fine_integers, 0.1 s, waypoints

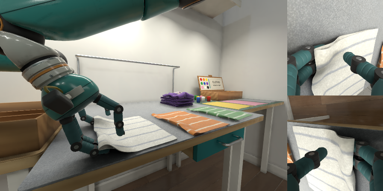R 399 72 816, 26 -52 -82, -36 73 -58, 24, tips 0 -21 145, 12 20 146, -12 20 147. L 568 158 813, 27 -51 -82, 37 -73 58, 25, tips 0 21 145, 12 -20 146, -12 -21 146. Base. Head 0 5. Camera 181 0 926, 100 0 -9, 0 -100 0
39882,7174,81550,-6603,27861,-8868,2424,0,-2110,14525,1151,2031,14643,-1152,2017,14654,56812,15834,81325,24650,5953,1950,2472,0,2139,14502,1152,-2021,14611,-1151,-2064,14635,0,0,0,-1,865

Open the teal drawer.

39833,7290,81669,-6683,27911,-8758,3777,0,-2780,14574,1151,2633,14641,-1152,2652,14651,56782,15897,81416,24649,5956,1948,3691,0,2753,14524,1151,-2631,14631,-1152,-2627,14651,38,-27,2,16,865
